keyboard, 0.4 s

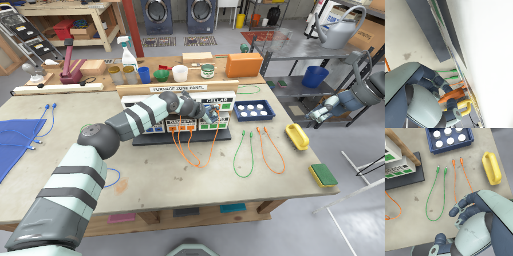R 332 333 331, -79 58 -20, 38 72 58, 20, tips 13 17 91, 14 62 92, 5 37 62, -8 34 55. L 117 476 521, 85 2 53, -6 -99 15, 1, tips 12 -29 90, 15 -48 91, 6 -38 53, -8 -36 47. Base. Head 0 49. Camera 680, 0 75 66, 100 0 0

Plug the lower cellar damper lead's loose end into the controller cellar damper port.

L> a1 r1 w4 k1 x1 middle 0 0 -1
